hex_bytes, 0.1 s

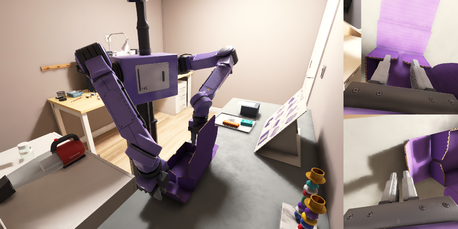R -51 460 410, 13 97 22, 50 -25 83, 14. L 119 463 688, 0 100 0, 86 0 -51, 44. Base. Camera 535, -1 41 91, 100 2 0

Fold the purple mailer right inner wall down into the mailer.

8067F179887B8017FDD96800800800800800800841800800800
